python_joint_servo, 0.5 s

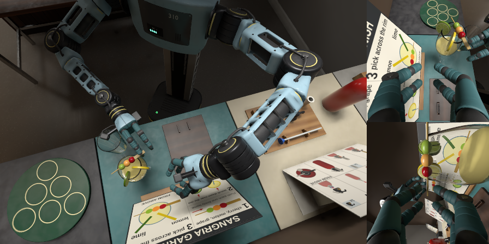R joints 65 31 -78 100 -7 -8 -105, 560 103 230, 51 86 -1, 0 -1 -100, 20, tips 19 -18 131, 19 18 131, -19 17 131, -19 -17 130. L joints 117 52 -110 79 -57 63 -121, 611 233 259, 35 -46 -82, -79 -61 0, 22, tips 19 19 131, 19 -19 131, -19 -19 131, -19 19 131. Torso joints 727. Camera 620 229 795, -32 -7 -95, -34 94 5
right.servo_j([1.129, 0.547, -1.368, 1.749, -0.131, -0.131, -1.826])
right.gripper.move(0.020)
right.move_thumb(0.019, -0.018, 0.131)
right.move_index(0.019, 0.018, 0.131)
right.move_middle(-0.019, 0.017, 0.131)
right.move_ring(-0.019, -0.017, 0.130)
left.servo_j([2.035, 0.909, -1.923, 1.385, -0.999, 1.100, -2.109])
left.gripper.move(0.022)
left.move_thumb(0.019, 0.019, 0.131)
left.move_index(0.019, -0.019, 0.131)
left.move_middle(-0.019, -0.019, 0.131)
left.move_ring(-0.019, 0.019, 0.131)
torso.move(0.727)

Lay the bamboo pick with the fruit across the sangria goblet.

right.servo_j([1.144, 0.517, -1.394, 1.906, -0.112, -0.321, -1.843])
right.move_index(0.019, 0.019, 0.131)
right.move_middle(-0.019, 0.017, 0.130)
left.servo_j([2.035, 0.910, -1.923, 1.387, -0.999, 1.100, -2.109])
left.gripper.move(0.023)
left.move_index(0.019, -0.020, 0.131)
